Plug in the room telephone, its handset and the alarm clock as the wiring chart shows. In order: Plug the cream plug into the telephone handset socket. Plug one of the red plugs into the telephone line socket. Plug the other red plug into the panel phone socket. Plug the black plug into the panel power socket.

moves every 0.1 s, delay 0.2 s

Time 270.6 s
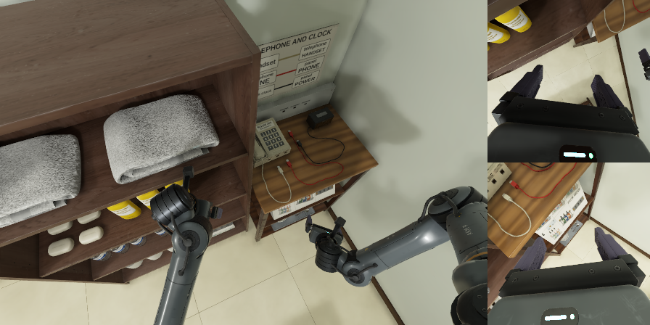C562 R577722307522573565595500468094e618618286 L471668300513596524598492480094e460646208

B497442571
B497440575
B498438577
B498437577
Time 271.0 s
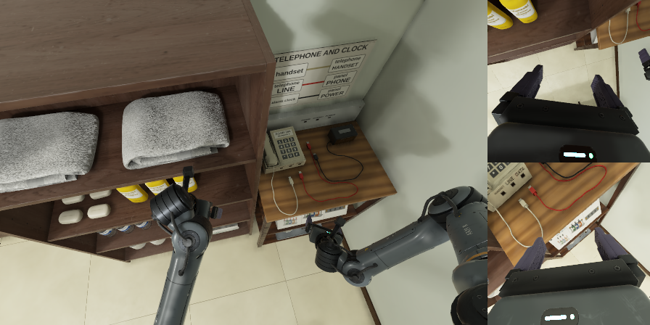C561 R577725315520573565596500471094e619621299 L472672304512596525598492484094e467649211

B498438576
B498440574
B498443571
B497448565
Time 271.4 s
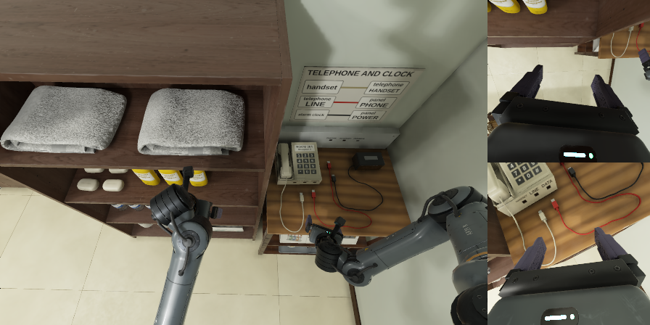C561 R577720308521573565595500469094e617616287 L471667300513596525598492481094e461644207

B497453558
B497459550
R499500500 B498467541
B498475532
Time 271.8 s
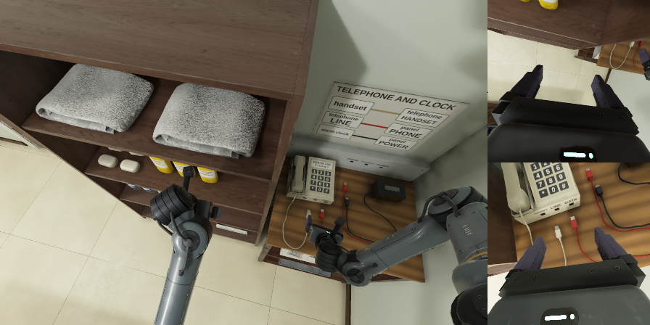C561 R576722311522573565595500468094e617618290 L471668304513596524598492480094e459646211

B499483522
B499491511
hold
hold
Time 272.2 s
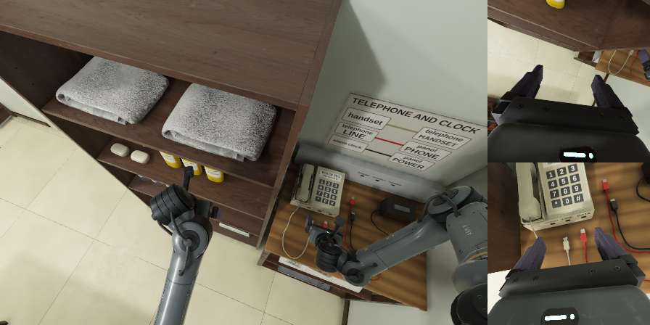C561 R579722306523573564594500466094e619619284 L473669301513596524597492479094e460646209

hold
hold
hold
hold
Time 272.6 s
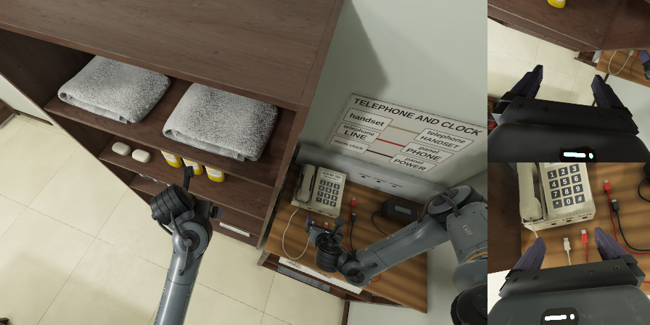C561 R574723307523573564594500466094e615619285 L468669303513596524597492478094e455647210

hold
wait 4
R498507500499500500460
R496515501499499500460
R494523501498499501460
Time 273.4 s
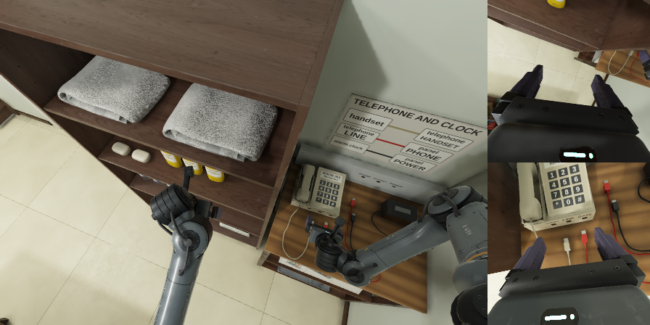C561 R574723307523573564594500466094e615619285 L469669303513596524597492478094e455647210

R493529501497499502500
R494530501497499501500
R494527501497499501460
R495521501497499501464
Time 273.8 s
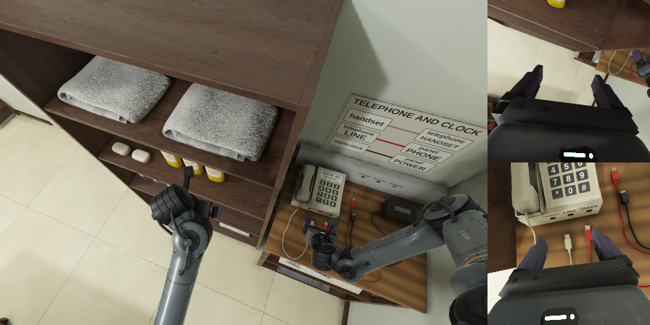C561 R572734308522575562594500467071e613625280 L469669303513596524597492478094e455647210

R498516501
R500513500
R500510500
R500505501
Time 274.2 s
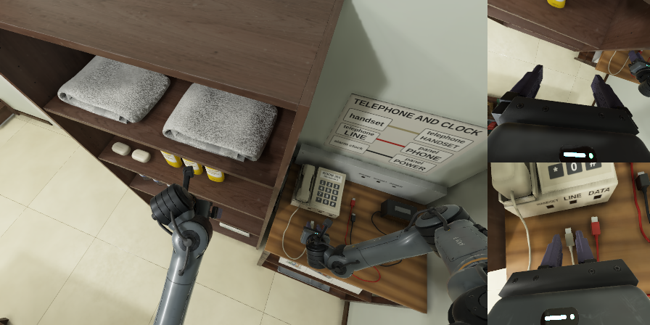C561 R570742309521577560595500468028e611628278 L469669303513596524597492478094e455647210

hold
R500500500
R500500500500500500472
hold
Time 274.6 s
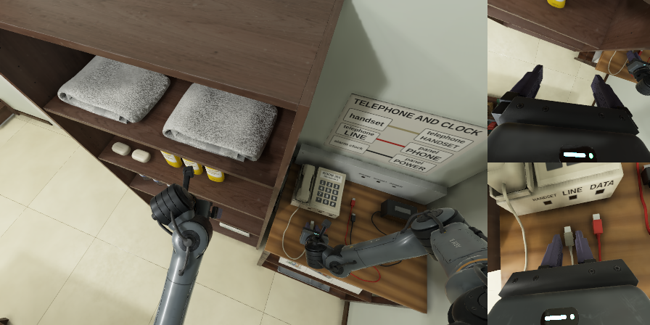C561 R570745309520577560595500468028e609630277 L469669303513596524597492478094e455647210

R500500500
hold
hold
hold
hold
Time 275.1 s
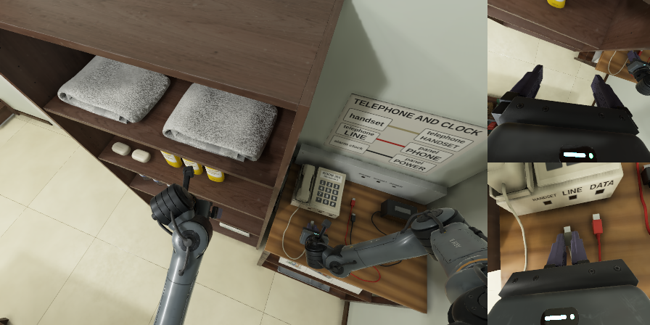C561 R570745309520577560595500468015e609630277 L469669303513596524597492478094e455647210

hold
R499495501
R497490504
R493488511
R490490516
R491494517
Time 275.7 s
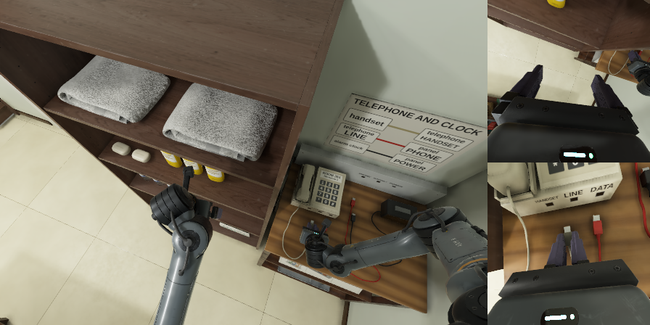C561 R570743309520577560595500468015e610628278 L469669303513596524597492478094e455647210

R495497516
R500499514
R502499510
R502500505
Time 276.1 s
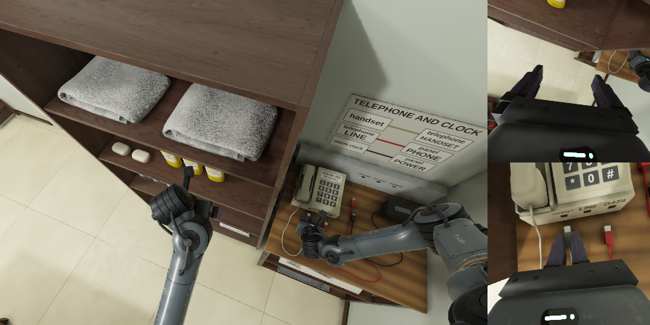C561 R566740316521577560595500468016e610627280 L469669303513596524597492478094e455647210

hold
hold
hold
hold
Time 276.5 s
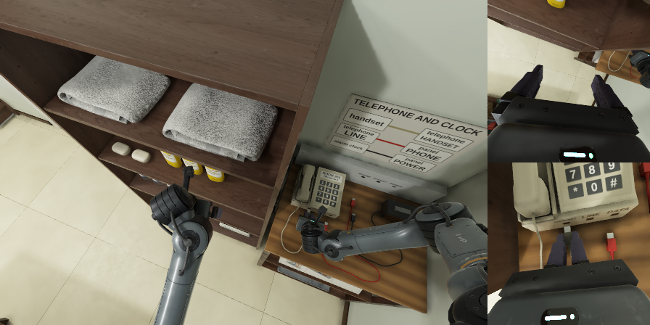C561 R567740319520577560595500468015e610627280 L469669303513596524597492478094e455647210

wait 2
R500500501
R501500503
R501500504
R502500505
R502500505
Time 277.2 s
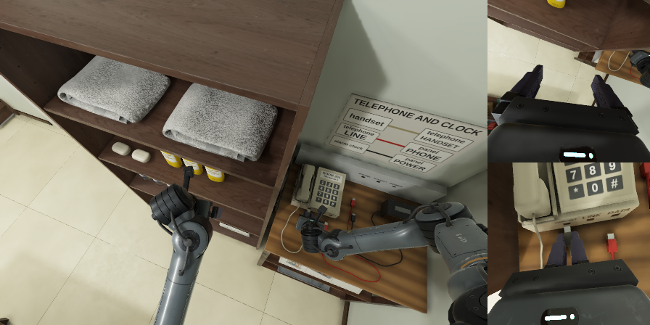C561 R567740320520577560595500468015e610627280 L469669303513596524597492478094e455647210

R502499505
R502499505
R502499507
R503499508
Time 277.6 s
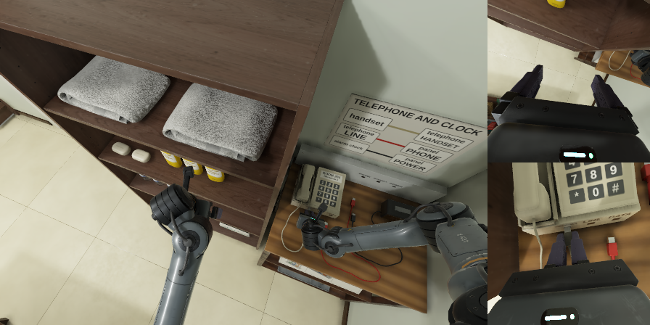C561 R568740322520578560595500468015e611626280 L469669303513596524597492478094e455647210

R503498510
R503498509
R504498511
R504499513
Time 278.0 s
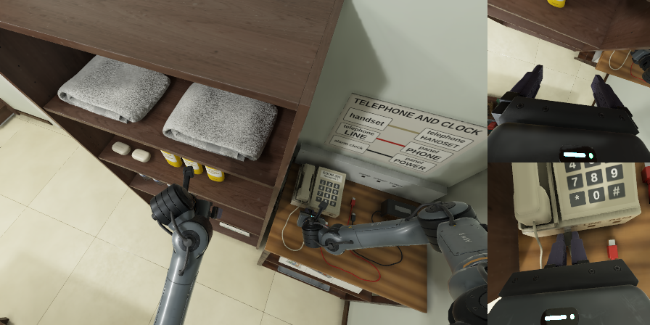C561 R568740323520578559595499468015e611626280 L469669303513596524597492478094e455647210

R505499514502501500500
R505498513
R505499514
R505498513
